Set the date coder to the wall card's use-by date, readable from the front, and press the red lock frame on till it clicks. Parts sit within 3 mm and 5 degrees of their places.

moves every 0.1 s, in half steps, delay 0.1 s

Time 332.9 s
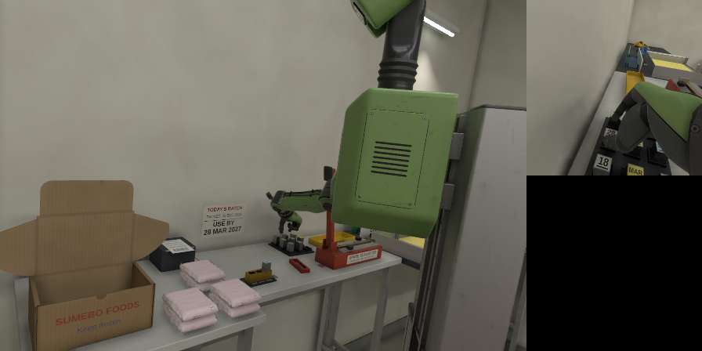C507 R539603616483589543584490554016t514525624i515569626m506544574r490540566e567543522

R500526500497498503500
R500526500497498505500
R500522500
R500514500499498502500
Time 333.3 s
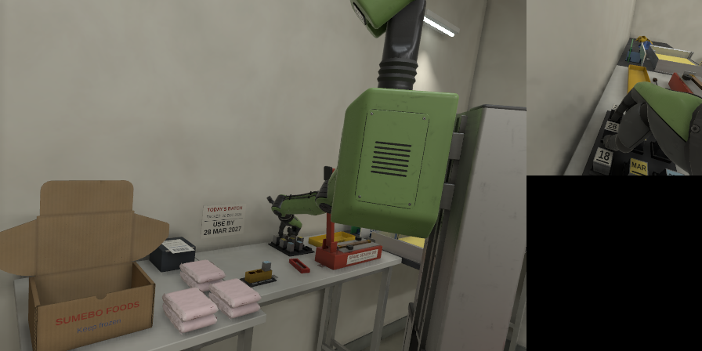C507 R539608616480589541583494555016t514525624i515569626m506544574r490540566e564543521

R500506500
hold
hold
hold
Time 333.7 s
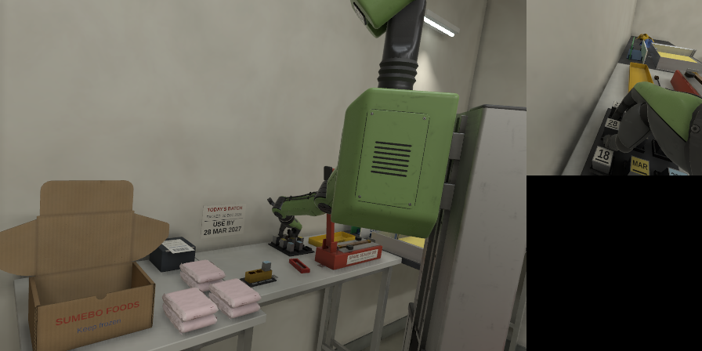C507 R539609616479589540583495556016t515525624i515569626m506544574r490540566e563544521

Rt500505500i500493500
hold
Rt500505500i500493500
Rt500504500i501493500
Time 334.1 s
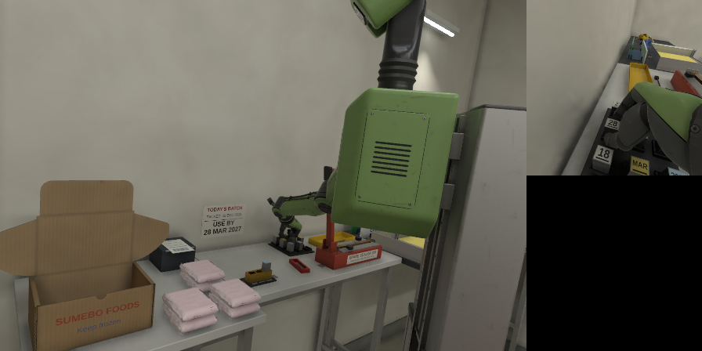C507 R539609616479589540583494556008t515530624i515563626m506544574r490540566e564544521

Rt500504500i501493500
Rt500501500i500496499
Rt501506498i501492497m500500499r500500499
Rt501512496i502488495m500500497r500500497
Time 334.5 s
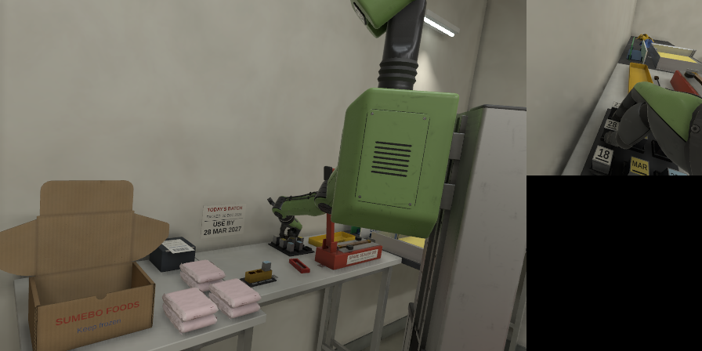C507 R540609616479589540583494556006t515530625i516559626m506544574r490540566e564544521

Rt502516495i503486495
Rm500500497r500500497
R500498500i502486495m500500497r500500497
R498494501m500500497
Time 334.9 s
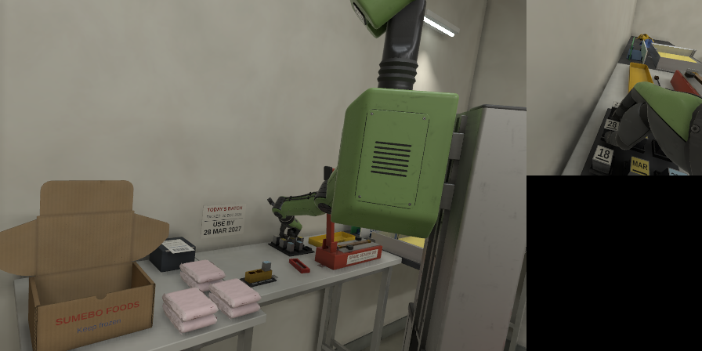C507 R539609616479589540583494556005t515531624i517559626m506544570r490540562e564544521

R498488499502502499500m500500497r500500497
R498482499501502498500
R499476498501502496500m500500497r500501497
R498466499503502495500
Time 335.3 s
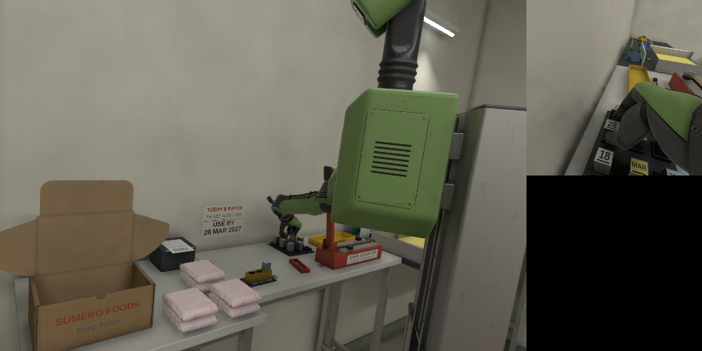C507 R539605616481589541583492555005t515531624i516559626m506544567r490540559e565543522

R497456497505502495500
R496446495504504493500m500500497r500501498
R485450481504500491500
R468466459502494493500
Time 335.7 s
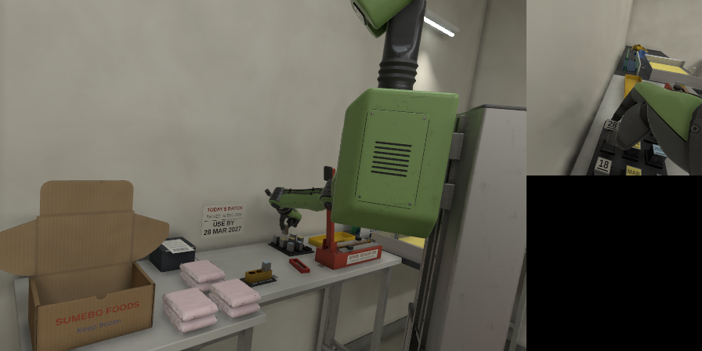C507 R538595614487589544584486553005t515531624i516559626m506544564r490542556e569542523

R456486439503484495500m500501499r500501499
R453498426505474496500
R458500424505468496500
R466494430505464496500
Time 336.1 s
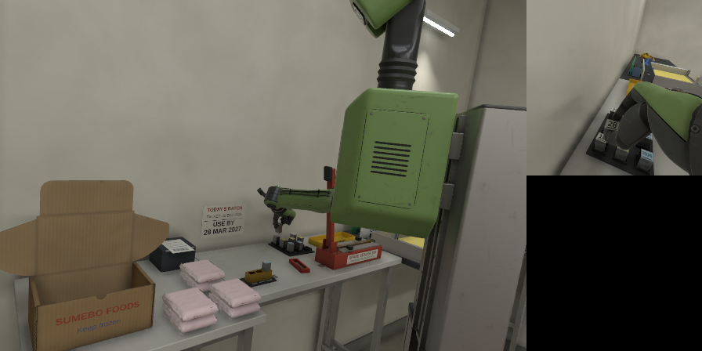C507 R528593600482588545573481566006t515531624i516559626m506545563r490543555e580544521

R469490434505464496500
R469490434503462497500
R470492429501462498500
R473494424499462498500
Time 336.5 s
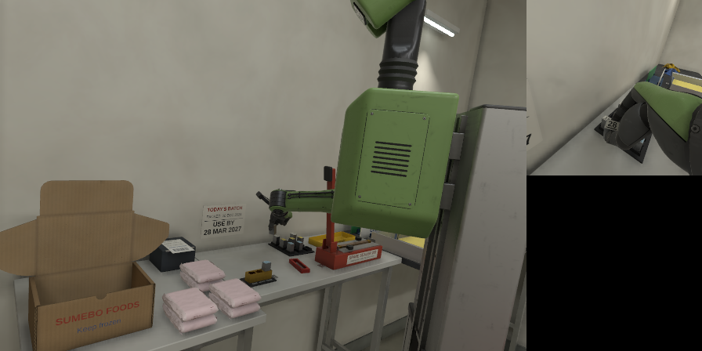C507 R522591585472587542552477582006t515531624i516559626m506545563r490543555e591539521

R474496422498462499500
R476494420498462499500
R476494420496462499500
R478494421495464497500
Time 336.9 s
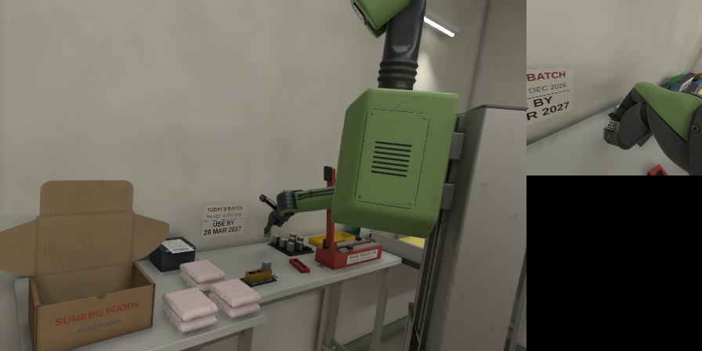C507 R517589567463588531526478594006t515531624i516559626m506545563r490543555e598530523

R478492421495464495500
R478492419493462496500
R480492420493462496500
R482492420493464496500
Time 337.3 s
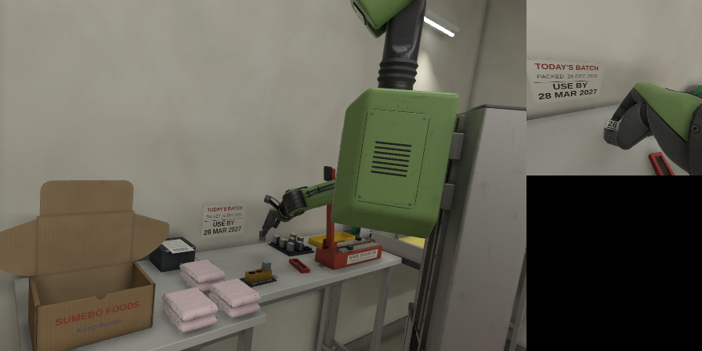C507 R512587550459590517499481598006t515531624i516559626m506545563r490543555e599519528

R482494420491464496500
R482494420490464494500
R484496421490464494500
R486498425490464494500
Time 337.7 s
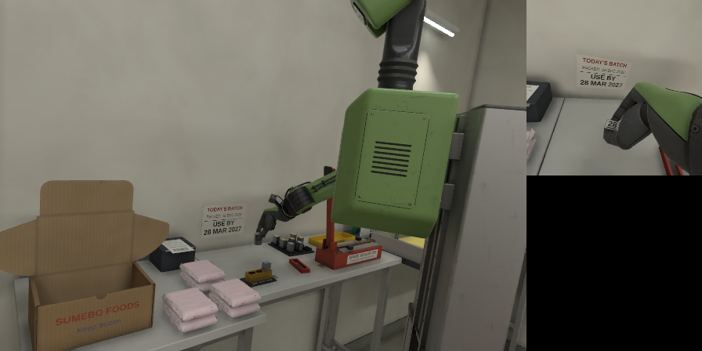C507 R509586532461592500472488595006t515531624i516559626m506545563r490543555e596511531

R487500429490464494500
R490504432491464496500
R493516444489468499500
R498532463490474503500
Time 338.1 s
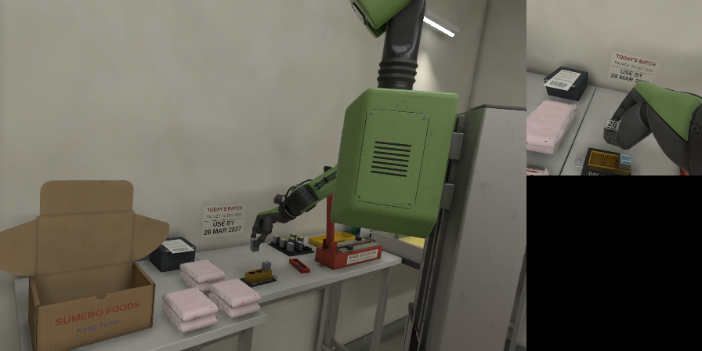C507 R507587517465592483448496586006t515531624i516559626m506545563r490543555e595509532

R502540483493482506500
R502540493496490507500
R501536498498496507500
R500530500499500504500
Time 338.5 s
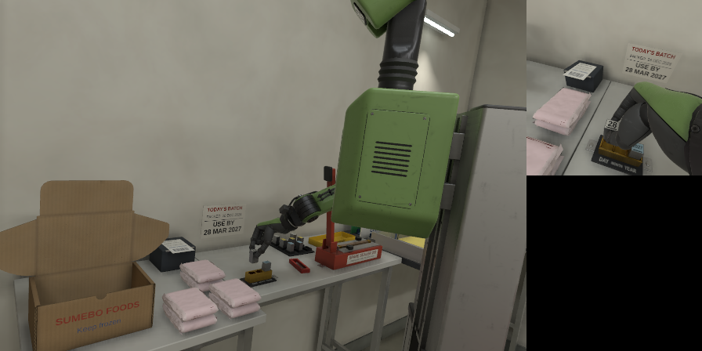C507 R507595515463590477441496581006t515531624i516559626m506545563r490543555e606523523

R500522500501500504500
R500516500
R499508498
hold
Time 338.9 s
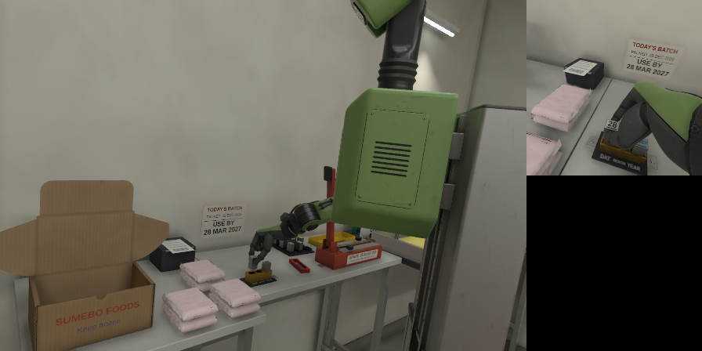C507 R507599515461589477441495580006t515531624i516559626m506545563r490543555e609530518

hold
hold
R500506500t503516495
R502514499501500502500
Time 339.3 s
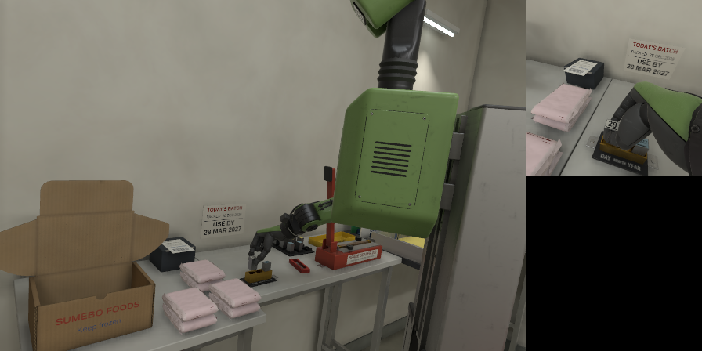C507 R507599515461589477441494581006t515531624i516559626m506545563r490543555e609531517

R501514498
R499512498
R500514500
R500514500501502502500
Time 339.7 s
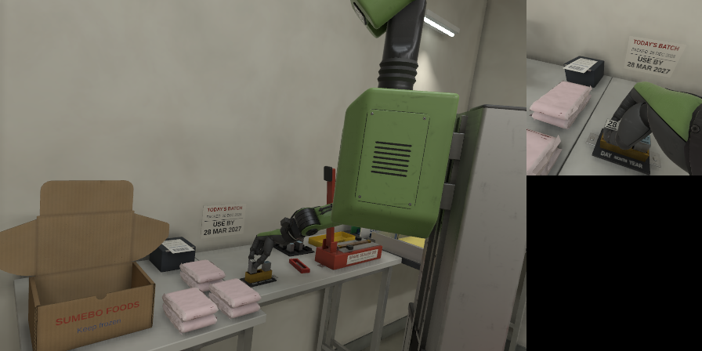C507 R507603514460589478441494581006t516531624i516559626m506545563r490543555e610536513

R500512500
R500512500
R499510498t501515495
R499508498
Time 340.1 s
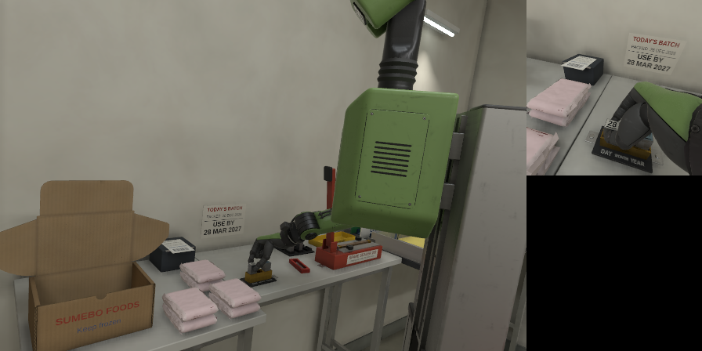C507 R507605514459589478442493581005t515531624i516559626m506545563r490543555e611540510

hold
hold
Rt502511497i502489497
R500500500t501504499i501496499
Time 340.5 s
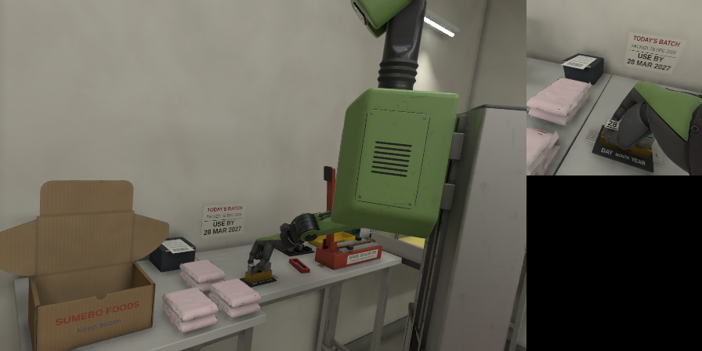C507 R507606514459589478442493581005t515532624i516559626m506545563r490543555e611540509

R502498499t500499500i500501500
R500496500t500498500i500502500
R500496500t499497500i499503500
R499494498t500496500i499503500
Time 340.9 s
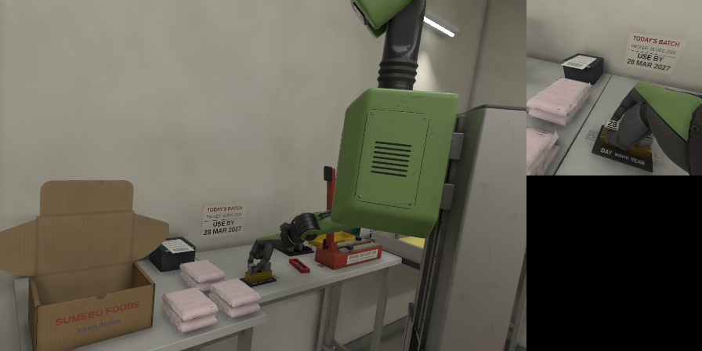C507 R507605514459589478442493581009t515529624i516562626m506545563r490543555e611539510

R499490498t500495500i499507499m500498503r500498505
R500484500499500498500t500497500i500505499m500499503r500497506
R500476500m500499507r500497507
R500470500499500496500m500500504r500500506
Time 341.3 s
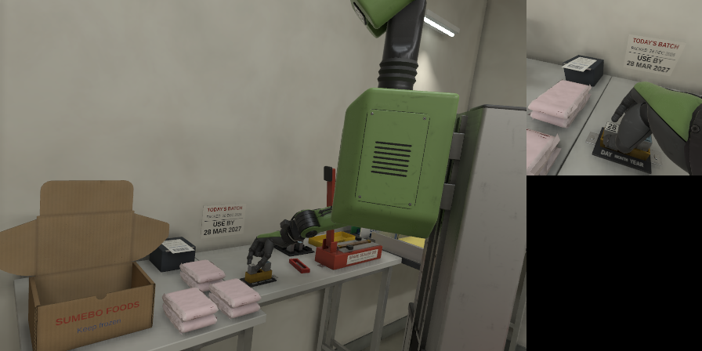C507 R507603514460589478442494581015t515525624i515568625m506544566r490540560e611537512

R499466504501502496500
R499464513500508494500m500500502
R501472527504516493500r500500501
R505482542509524493500m500500502
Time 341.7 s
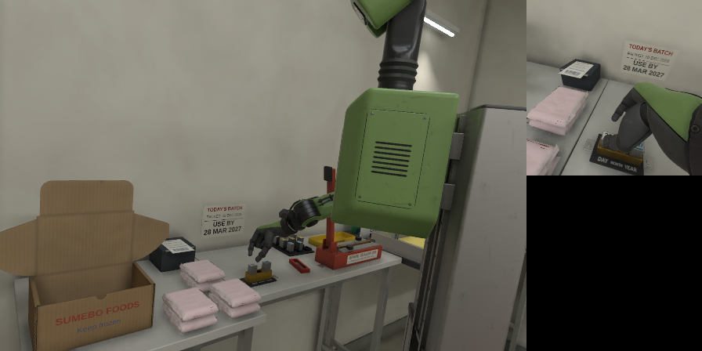C507 R508595518463591481446495584016t515525624i515568625m506543570r490541565e605524523

R509492556509532495500m500500502
R511496563511536495500m500500502
R515502569511536495500m500500502
R513504569511534495500m500500502
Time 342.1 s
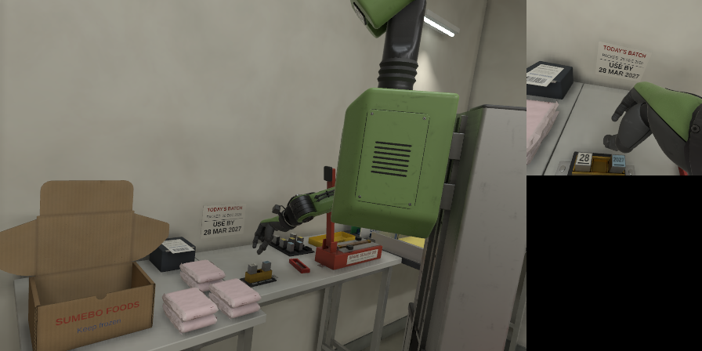C507 R510594531463593498469490594016t515525624i515568625m507543572r490540566e604526523

R513504569511536495500
R513504571511536493500
R513504571511536493500
R516502572509536493500
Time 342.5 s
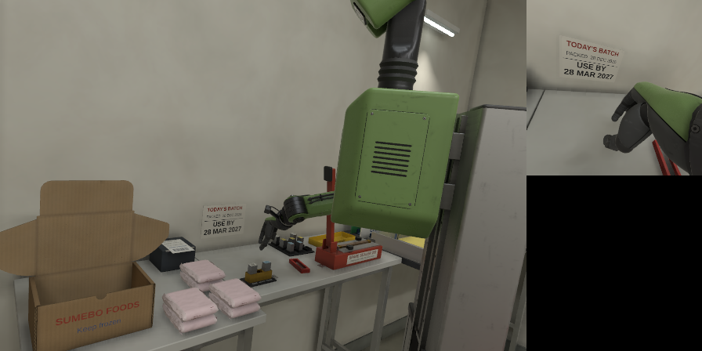C507 R513596547469594514494483598016t515525624i515568625m507543574r490540566e602536519

R516502572508536492500
R517500570506536490500
R517500570504536491500
R519498569504536491500
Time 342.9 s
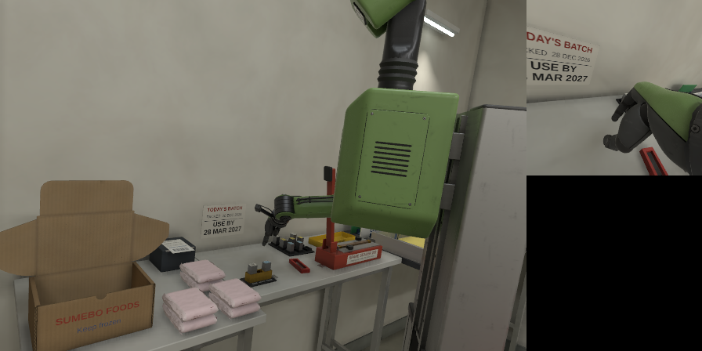C507 R517597563480595525519479596016t515525624i515568625m507543574r490540566e595544516

R521496569502536491500
R522494566502536491500
R524492566500538492500
R526490563498538492500
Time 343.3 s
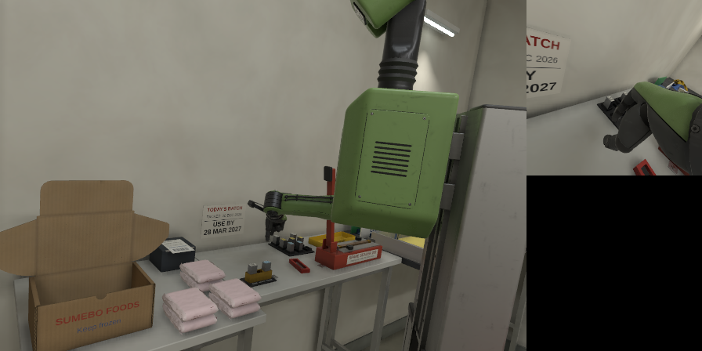C507 R522596577494596528543477587016t515525624i515568625m507543574r490540566e584547517

R529490560496536493500
R531490558494536493500
R531492554493536496500
R533492551491536496500
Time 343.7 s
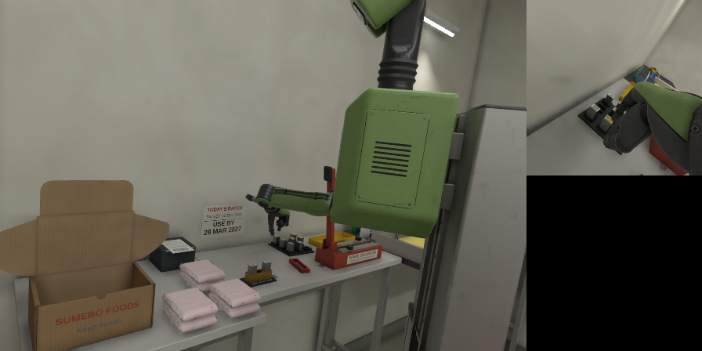C507 R528595590506597523564479573016t515525624i515568625m507543574r490540566e572547519

R533492545489532499500
R532494539490530501500
R527504530493524504500
R520516519495518505500
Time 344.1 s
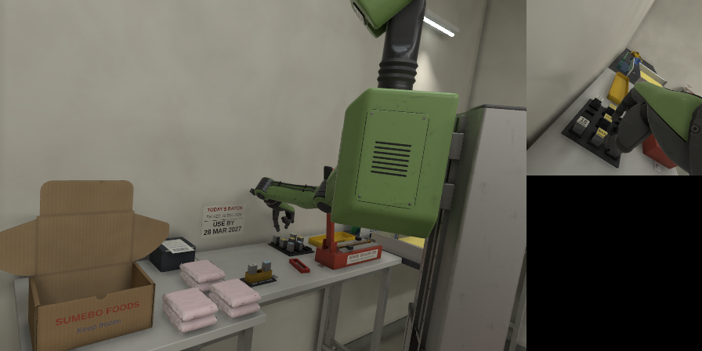C507 R535594598509599514579484559016t515525624i515568625m507543574r490540566e561542522

R513528509497508505500
R507530502499502504500
R502526499
R500518500
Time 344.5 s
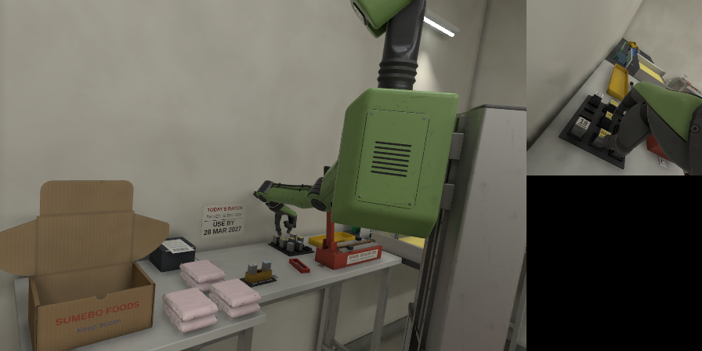C507 R536600600507599512582488556016t515525624i515568625m507543574r490540566e558542522

hold
R500502500500500500500
hold
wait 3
R499510498501500502500
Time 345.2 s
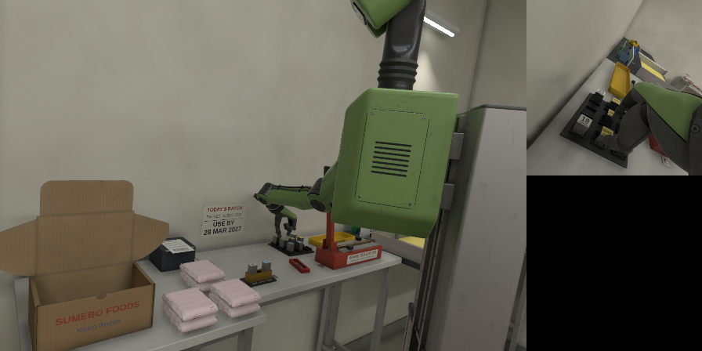C507 R536601600506599512582488556016t515525624i515568625m507543574r490540566e558542522

R499522498
R499528498499498502500
R500526500499498504500
R500520500
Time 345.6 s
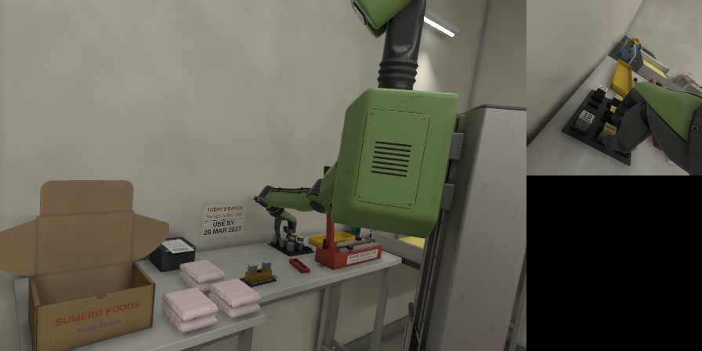C507 R536606599504599512582490557016t515525624i515568625m507543574r490540566e557544521

R500514500
R500508500
R500502500500500500500
hold
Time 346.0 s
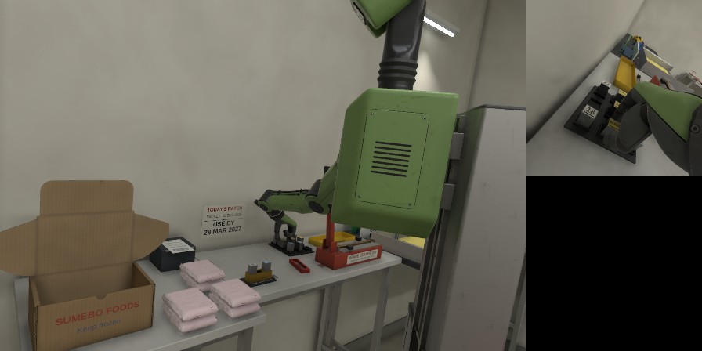C507 R536609599503599512582491557016t515525624i515568625m507543574r490540566e556544520

hold
R500500500
Rt500503500i500497500
Rt500504500i500496500
Rt500504500i500496500
Rt500504500i500496500
Rt500503500i500496500
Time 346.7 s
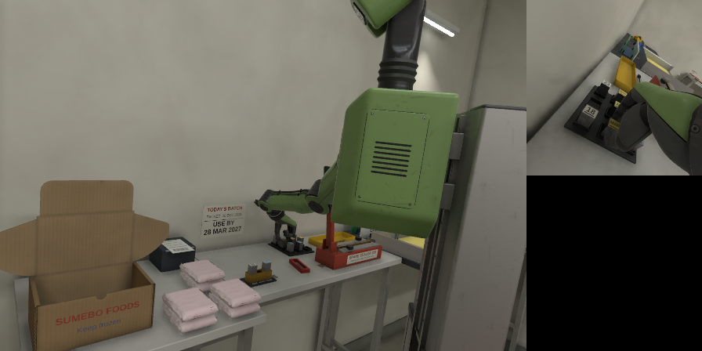C507 R536609600503599512582491557010t515529624i515565625m507543574r490540566e556544520

Rt500503500i500496500
Rt500503500i500495500
Rt499500500i500499500
Rt500505498i501494498m500500499
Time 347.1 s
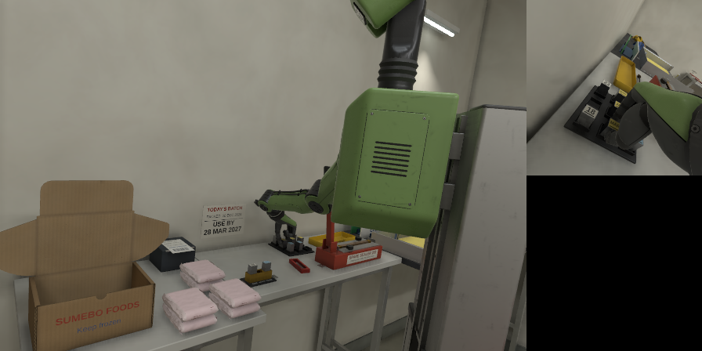C507 R536609600503599512582491557006t515531624i515562626m507543574r490540566e556544520

Rt501511497i502489496m500500497r500500497
Rt501514496i502487496
R500496500m500500497r500500497
R499490498t501514496i502487496m500500497r500500497
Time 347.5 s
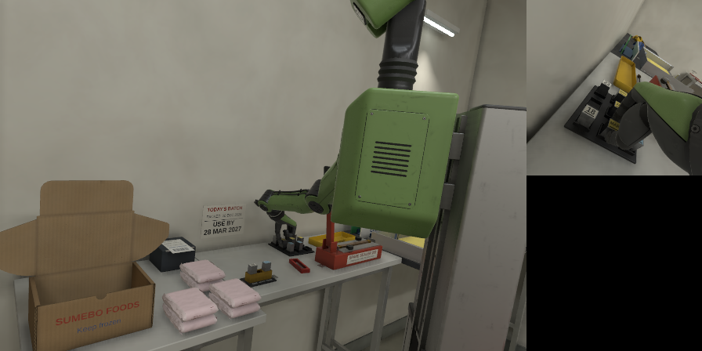C507 R536609600503599512582491557004t515532624i516560625m507543571r490540563e556544520

R498484501499500498500m500500497
R498478501499500498500t502514496m500500497r500500497
R498470501501502496500
R499462498501502496500m500500497r500501497
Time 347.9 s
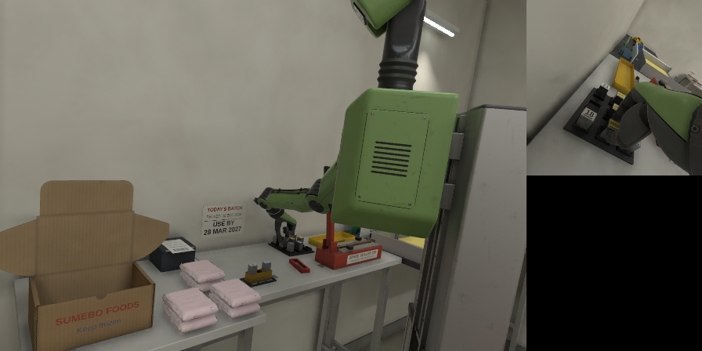C507 R536605600504599512582490557004t515532624i516560625m507544568r490540560e557543521

R498452499500502494500
R496444495500500494500m500500497r500501498
R490452486502490491500
R485466475506480490500m500501498r500501499
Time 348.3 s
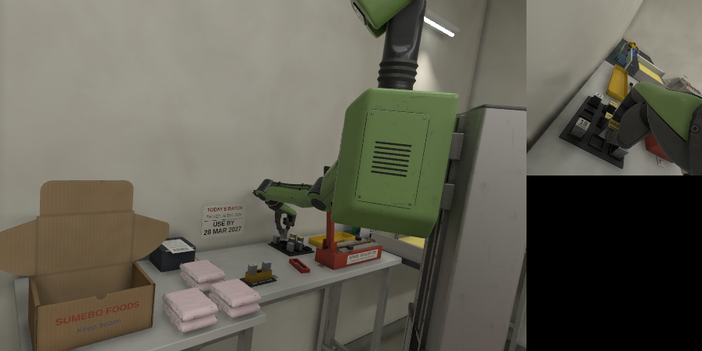C507 R535595599509599513581486557004t515532624i516560625m507544565r490542557e560542522

R479482462506472490500
R475492453506468492500
R473498447505466495500
R472498445505464495500
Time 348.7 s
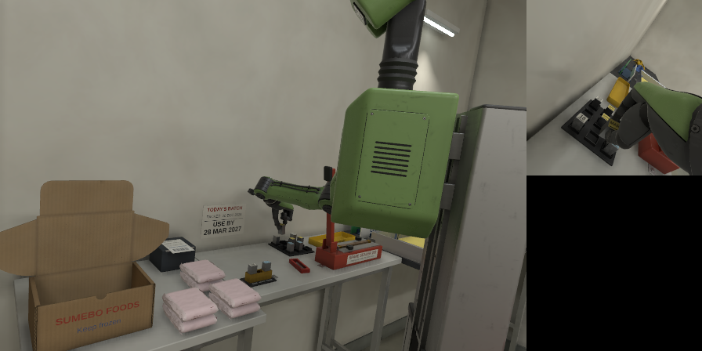C507 R532591592512598519568478570005t515532624i516560625m507545563r490542556e568545521

R472498443503464497500
R473498441504464499500
R475498439502464499500
R479498437502464499500
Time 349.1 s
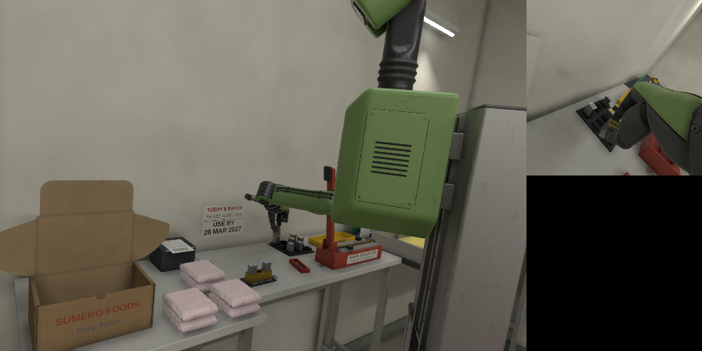C507 R525590578508596526544473586005t515532624i516560625m507545563r490542556e582546518

R480500435500464500500
R479498433501464502500
R481496433499464502500
R481496433499464502500
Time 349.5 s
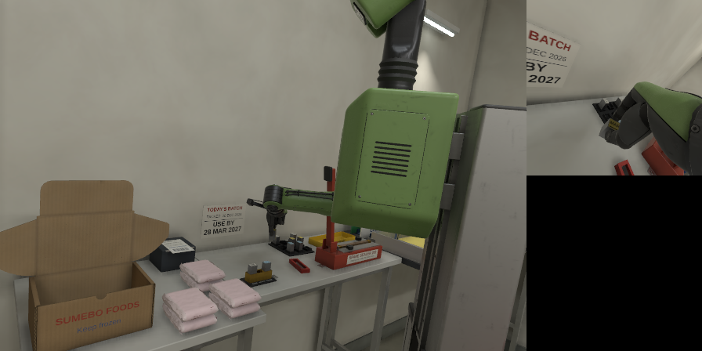C507 R522590566502596528522473594005t515532624i516560625m507545563r490542556e589544518

R483494432498464501500
R485492431496464501500
R487494431496464501500
R487494429494464502500
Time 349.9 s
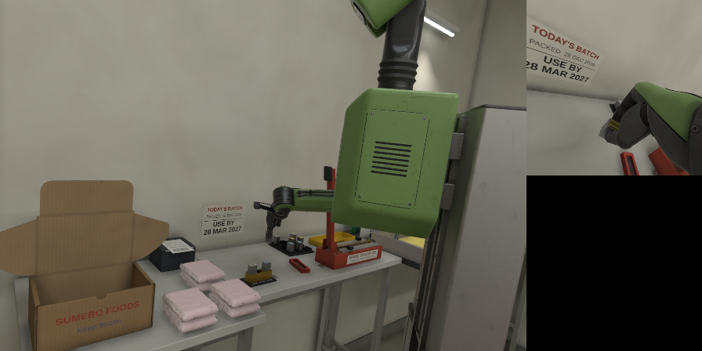C507 R518588550492596525493474596005t515532624i516560625m507545563r490542556e598538519

R487494429494464502500
R489494428494466500500
R489496430494466500500
R490498432494464500500
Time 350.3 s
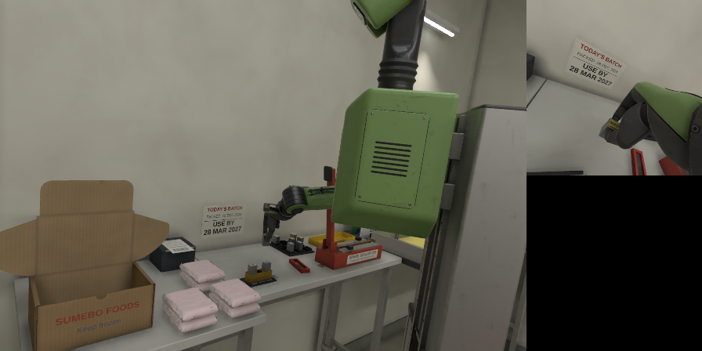C507 R516586536487597520471477593005t515532624i516560625m507545563r490542556e602533520

R491500438494466500500
R493506444494470500500
R494516454493476498500
R497522466495482497500
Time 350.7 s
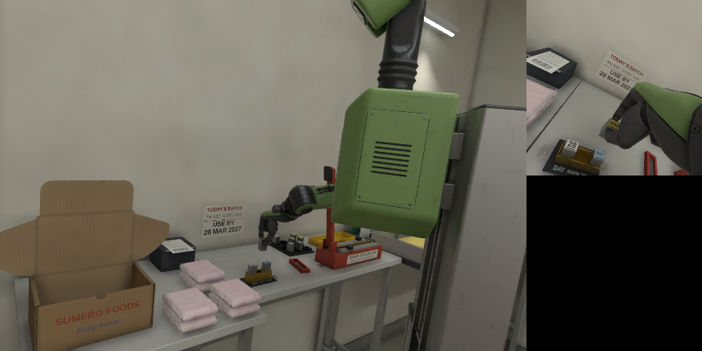C507 R513586523483598511449482584005t515532624i516560625m507545563r490542556e604530521

R499526482495490497500
R500526494
R498522499498498499500
R498516501
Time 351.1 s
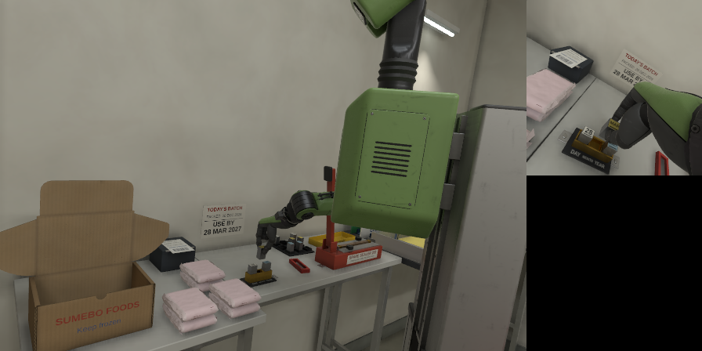C507 R513592518485599506441486579005t515532624i516560625m507545563r490542556e607538514

R500508500
hold
hold
hold
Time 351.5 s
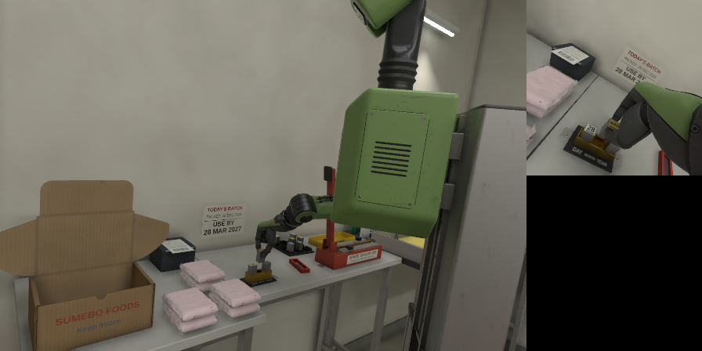C507 R513594518485599506441486579005t515532624i516560625m507545563r490542556e607539513

R498510499499500498500
R498520499
R498522499498500499500
R499522498498500499500
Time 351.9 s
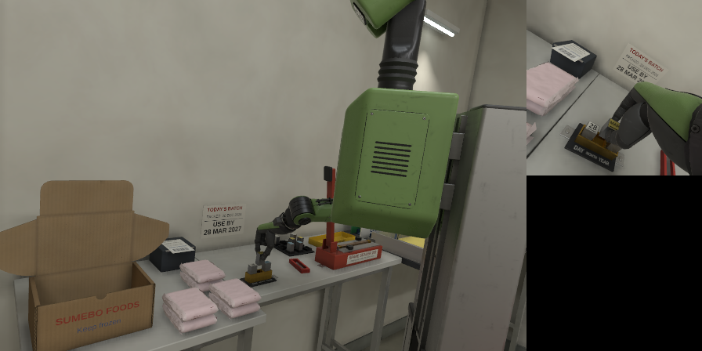C507 R513597518486599505440488579005t515532624i516560625m507545563r490542556e607543510

R500520500
R498516501499500498500
R498514501499500498500
R500512500
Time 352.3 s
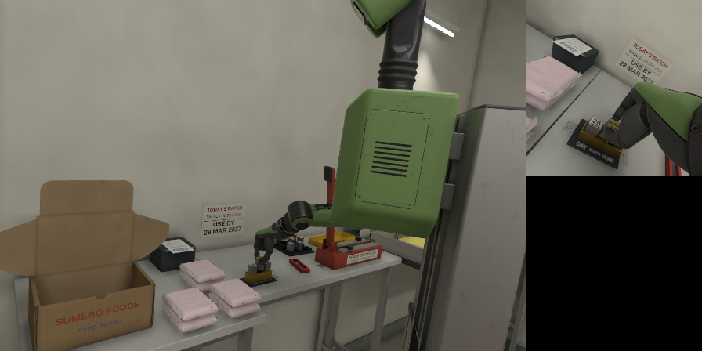C507 R512601518487599504440489579005t515532624i516560625m507545563r490542556e607547506

R500512500
R500514500498500501500
R500514500
R500512500
